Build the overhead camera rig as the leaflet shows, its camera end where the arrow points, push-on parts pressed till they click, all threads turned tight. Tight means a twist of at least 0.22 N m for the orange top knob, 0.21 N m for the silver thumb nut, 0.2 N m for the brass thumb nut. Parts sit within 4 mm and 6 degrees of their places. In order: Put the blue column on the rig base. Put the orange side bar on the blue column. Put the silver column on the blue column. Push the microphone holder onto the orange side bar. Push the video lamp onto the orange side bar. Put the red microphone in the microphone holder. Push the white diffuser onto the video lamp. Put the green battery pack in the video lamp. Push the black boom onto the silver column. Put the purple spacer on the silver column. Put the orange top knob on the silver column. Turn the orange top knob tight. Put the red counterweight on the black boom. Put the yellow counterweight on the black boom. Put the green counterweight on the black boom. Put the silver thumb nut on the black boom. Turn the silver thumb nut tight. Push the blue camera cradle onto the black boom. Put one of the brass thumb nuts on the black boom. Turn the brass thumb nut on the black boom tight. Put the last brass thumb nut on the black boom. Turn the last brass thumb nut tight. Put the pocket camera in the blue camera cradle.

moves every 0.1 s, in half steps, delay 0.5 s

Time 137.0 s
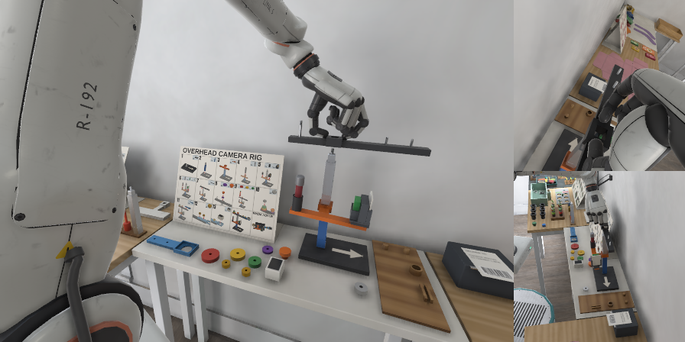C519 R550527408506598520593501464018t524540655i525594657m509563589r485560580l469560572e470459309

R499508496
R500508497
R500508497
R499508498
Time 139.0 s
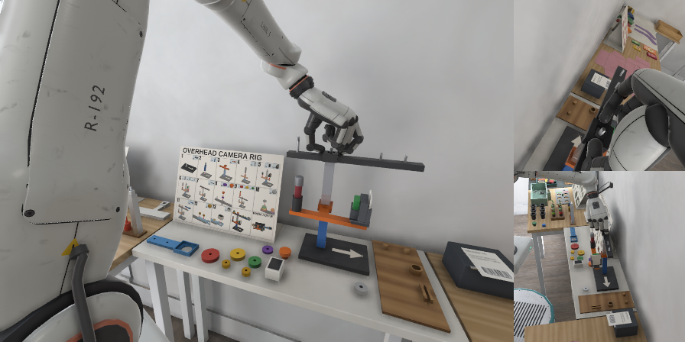C519 R550538410508598518593499464018t525539655i524594657m509564589r486561579l469560572e470460311

hold
hold
hold
R499498496502498499500
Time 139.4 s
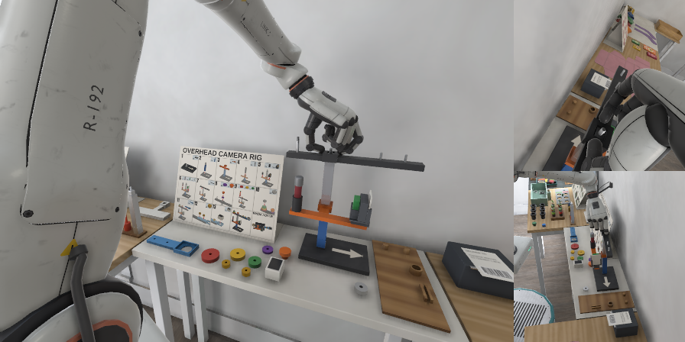C519 R550538409508598518593499464018t526539655i524593657m509564589r486561579l469560572e470460311

R499498496504492499500
R501498494504490499500
hold
R499500496
R499502498
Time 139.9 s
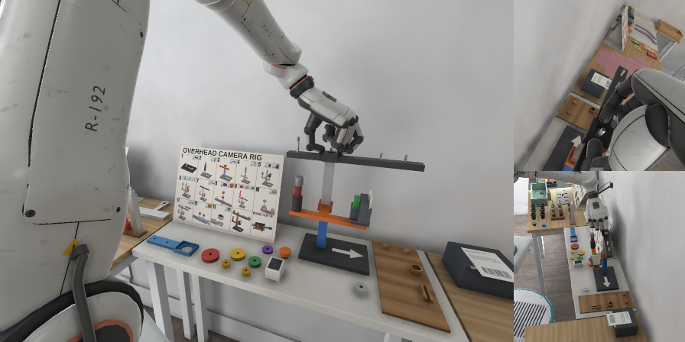C519 R550538410508598518593499464018t526539655i524593657m509564589r486561579l469560572e470460311

R499506498
R499510498
R499516496
R500520497t500521492
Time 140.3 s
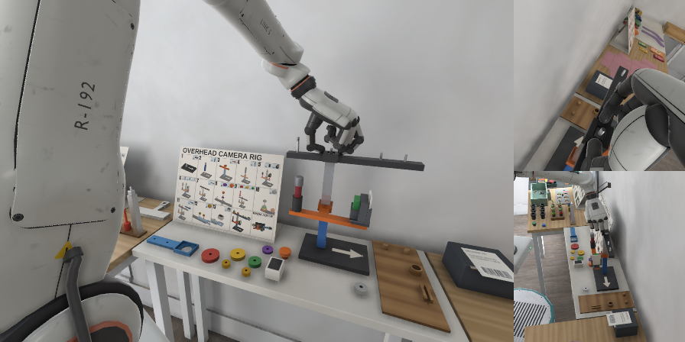C519 R550538409507598521595500469018t526539655i524593657m509564589r486561579l469560572e469459308

R499524498
R499528498
R498530497
R502498499500500500500
R500496500
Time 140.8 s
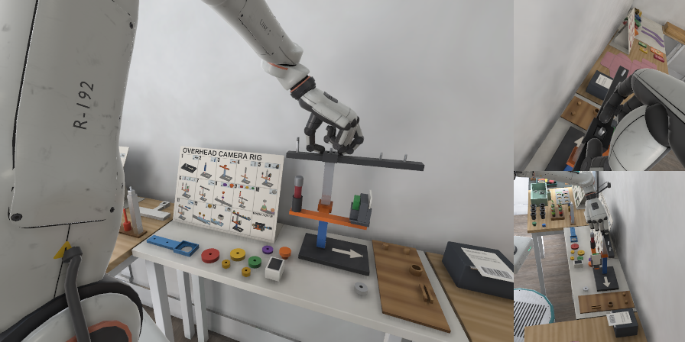C519 R550538409507597521595500469019t526539655i524593656m509564589r486561579l469560572e469459308

hold
hold
hold
hold
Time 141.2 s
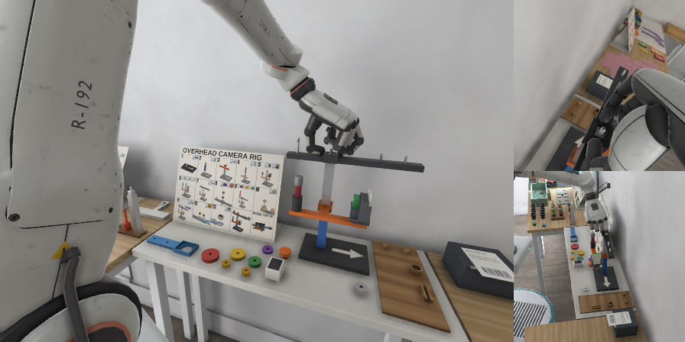C519 R550539409507597522595500469019t526539654i524594656m509564589r486561579l469560572e469459308

R498500497t500517493i503483493
R498502497498498501500t500506498i501493498
R500500497t500499500i500501500
R500496497
R499490498t500498500i500502500
R498482497t499497500i499503500
